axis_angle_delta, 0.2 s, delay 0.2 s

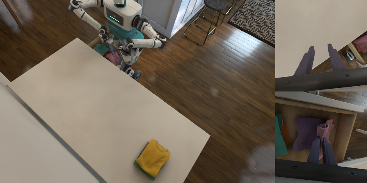R 276 70 780, 1 41 -91, 2 91 41, 9. L 486 363 1031, 17 -14 -98, -48 -88 4, 40. Base. Camera 1099 901 2128, -42 -23 -88, -62 78 9

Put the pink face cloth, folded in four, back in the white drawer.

right position: 0.0 -1.6 -1.5; rotation: 1.00 -0.02 0.01 2.9; gripper: 0.6
left position: 0.0 0.0 0.0
